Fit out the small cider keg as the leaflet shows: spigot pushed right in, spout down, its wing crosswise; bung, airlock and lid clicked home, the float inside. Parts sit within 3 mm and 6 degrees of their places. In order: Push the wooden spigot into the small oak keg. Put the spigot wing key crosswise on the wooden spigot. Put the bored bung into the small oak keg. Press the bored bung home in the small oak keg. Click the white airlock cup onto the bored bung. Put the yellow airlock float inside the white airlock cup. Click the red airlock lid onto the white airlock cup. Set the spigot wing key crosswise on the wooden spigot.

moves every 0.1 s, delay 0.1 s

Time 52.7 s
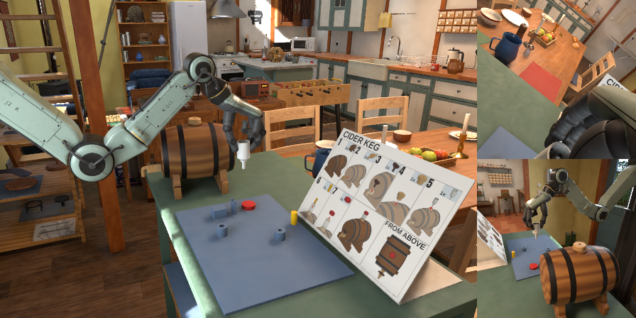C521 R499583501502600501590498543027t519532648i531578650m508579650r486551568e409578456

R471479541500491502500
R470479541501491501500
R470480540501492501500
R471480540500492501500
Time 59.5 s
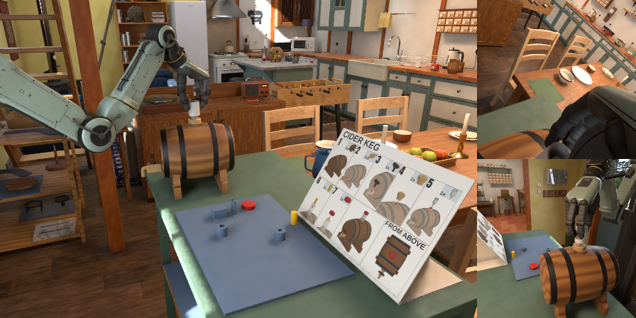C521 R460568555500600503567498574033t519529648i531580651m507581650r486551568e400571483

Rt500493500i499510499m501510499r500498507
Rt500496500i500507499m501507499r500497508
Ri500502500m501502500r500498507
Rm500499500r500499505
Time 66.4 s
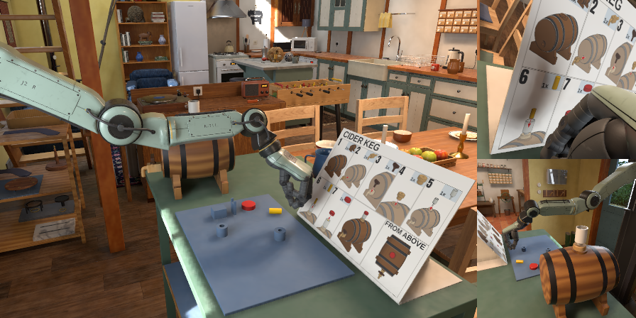C521 R539624482501600500594499467000t519549648i530561650m508561649r486549575e428557459

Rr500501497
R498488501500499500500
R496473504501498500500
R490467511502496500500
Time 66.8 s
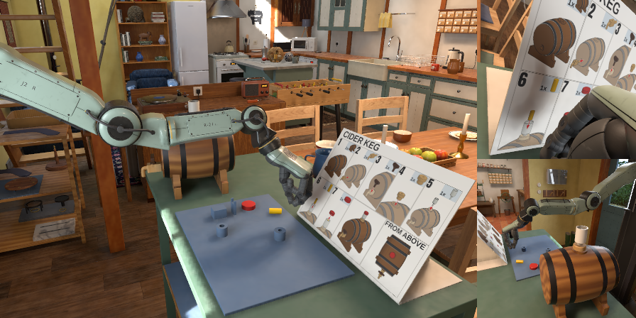C521 R538618483501600500595499468000t519549648i531561650m508561649r486550572e426559459

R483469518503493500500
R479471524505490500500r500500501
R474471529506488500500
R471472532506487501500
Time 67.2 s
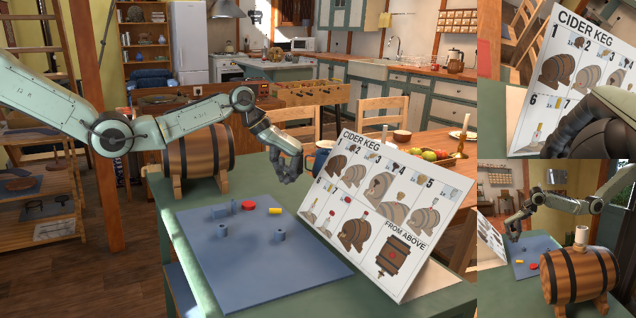C521 R529604493502600507598500482000t519549648i531561650m508561649r486550573e420567459

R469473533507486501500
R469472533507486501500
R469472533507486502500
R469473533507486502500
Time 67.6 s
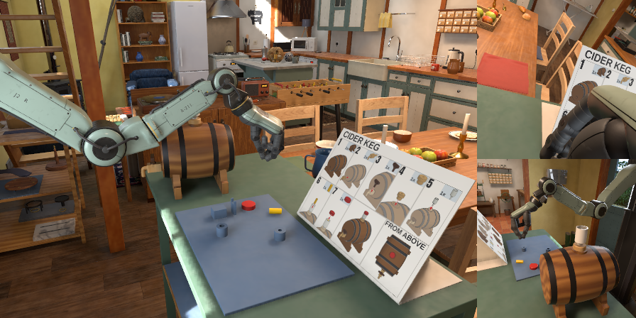C521 R516592508499599517600501502000t519549648i531561650m508561649r486550573e415571461

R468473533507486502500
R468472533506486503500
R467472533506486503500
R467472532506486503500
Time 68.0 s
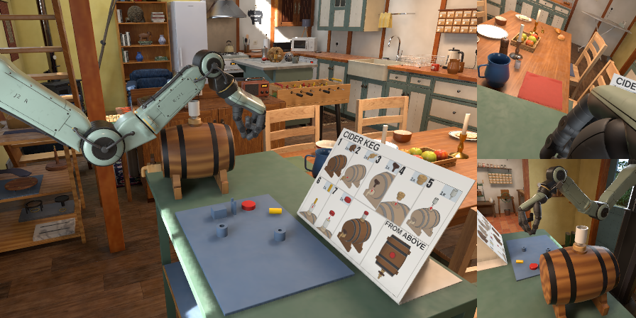C521 R503581521493597524598502520000t519549648i531561650m508561649r486550573e413572463

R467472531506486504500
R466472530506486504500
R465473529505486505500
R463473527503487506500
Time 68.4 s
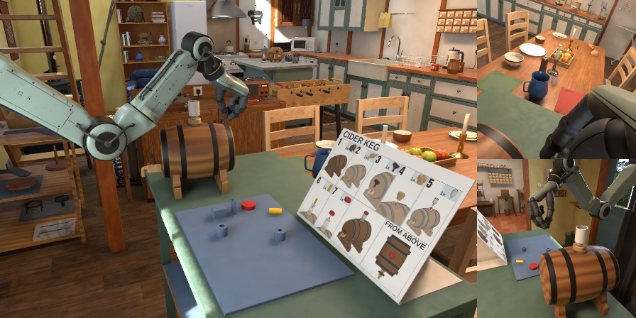C521 R486568536482594529590504543000t519549648i531561650m508561649r486550573e413569468

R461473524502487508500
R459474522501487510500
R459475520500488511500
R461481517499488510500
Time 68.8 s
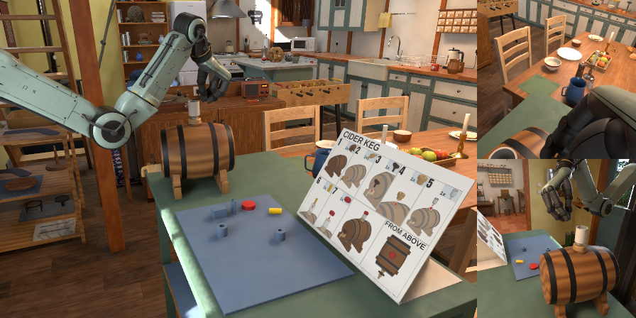C521 R468557546465590526580514559000t519549648i531561650m508561649r486550573e415563475

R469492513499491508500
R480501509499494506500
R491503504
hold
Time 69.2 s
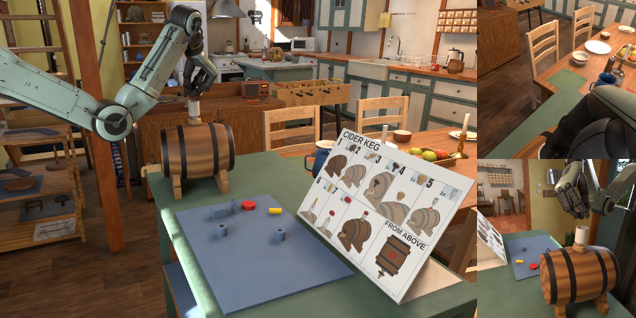C521 R458555549456587521572521566000t519549648i531561650m508561649r486550573e415561478

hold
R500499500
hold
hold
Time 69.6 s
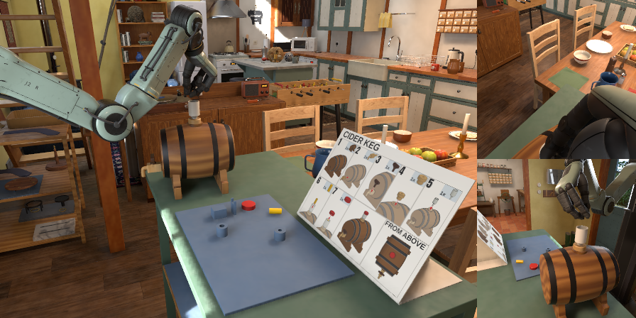C521 R458555549456587521572521566000t519549648i531561650m508561649r486550573e415561478

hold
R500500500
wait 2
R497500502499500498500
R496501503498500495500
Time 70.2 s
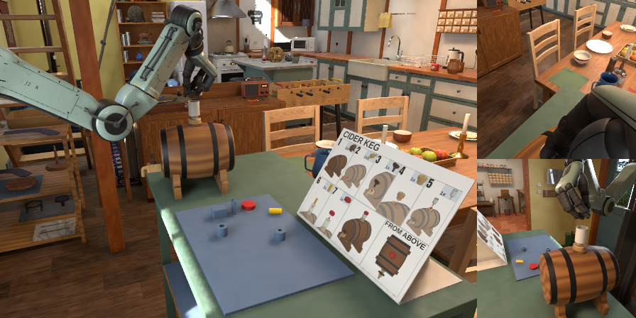C521 R457555550456588521573521566000t519549648i531561650m508561649r486550573e414561479

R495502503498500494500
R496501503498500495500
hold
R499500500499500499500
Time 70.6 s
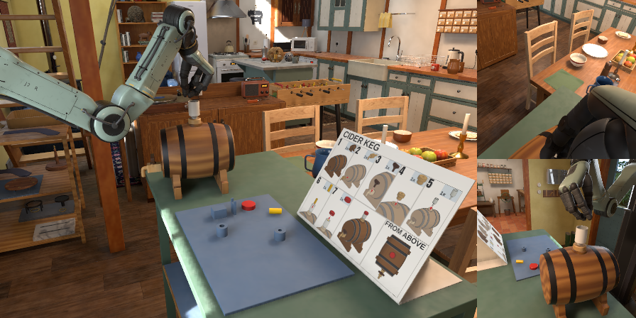C521 R456556551463591518574517565000t519549648i531561650m508561649r486550573e412562480

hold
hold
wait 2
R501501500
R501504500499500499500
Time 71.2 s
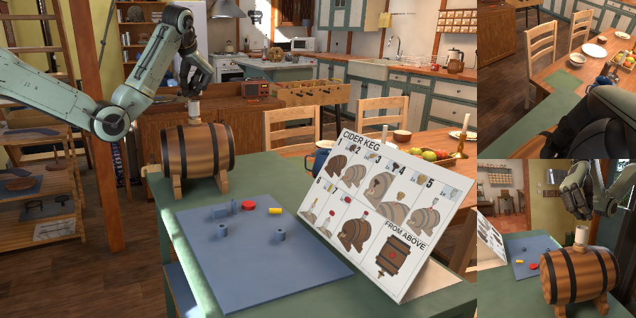C521 R456556551463591518574517565000t519549648i531561650m508561649r486550573e412563481

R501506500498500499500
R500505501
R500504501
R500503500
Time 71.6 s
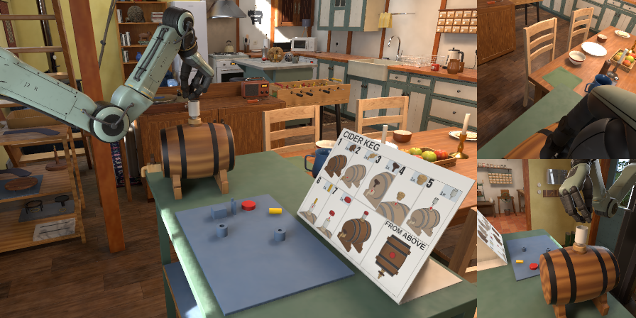C521 R456558551464592516574518565000t519549648i531561650m508561649r486550573e411563481

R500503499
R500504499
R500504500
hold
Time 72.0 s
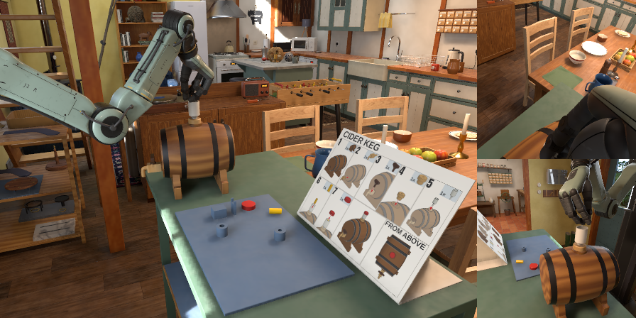C521 R456560551464592516574518565000t519549648i531561650m508561649r486550573e410564480

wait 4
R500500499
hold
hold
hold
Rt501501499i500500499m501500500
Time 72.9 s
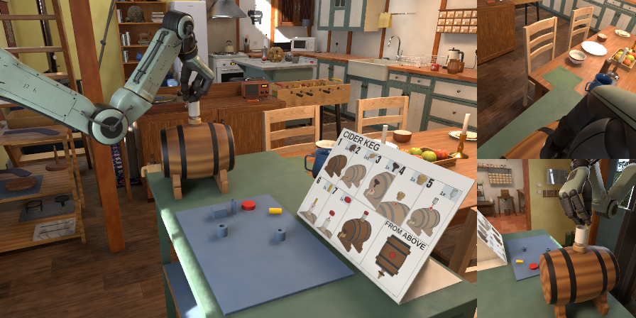C521 R456560551464592516574518565000t519549648i531561650m508561649r486550573e410564480

Rt500495500i501508501m501506501r500499502
Rt500488500i501513501m500514501r500499505
Rt500486501i500516500m500516501r500499506
Rm500516501
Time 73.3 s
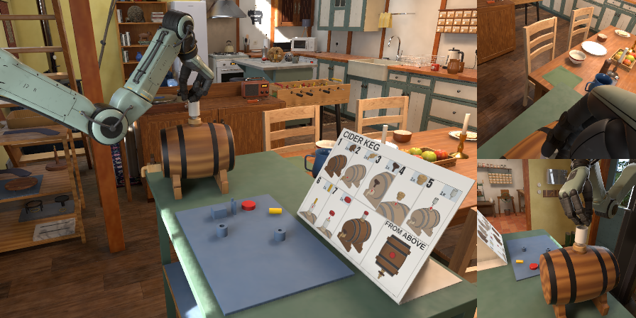C521 R456560550464592516574518565014t519539648i531573650m508570648r487548578e410564480

Rm500514502
Rt500498500m500512502
Rm500511503
Rm500510504
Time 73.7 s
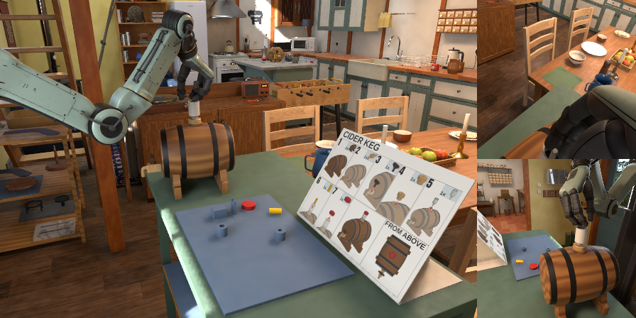C521 R456559550464592516574518565025t520534649i531579650m508578648r487548580e410564480

hold
Rm500509504
hold
Rm501509504
R501500501500499499500
R500493500501498496500m500503502
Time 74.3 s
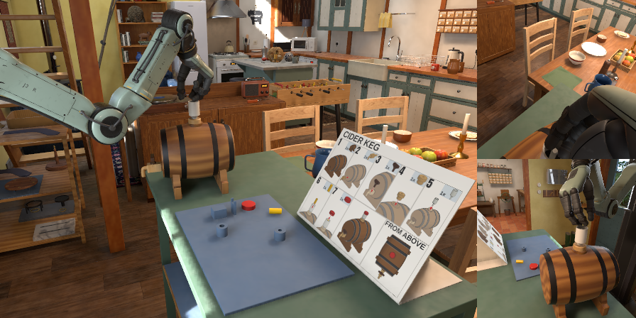C521 R456559550464592516574517565028t520534649i531579650m508583651r487548580e410564480

R498486499503496493500m500500501
R497483498504495490500m500495499
R496484497504495490500m500494498
R497488498503496492500m500495498
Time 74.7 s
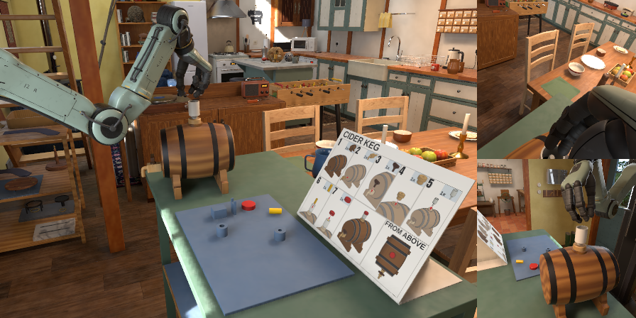C521 R456554550475595518571506570028t520534649i531579650m508583652r487548580e409565480

R499493500502497495500
R500498500
hold
hold
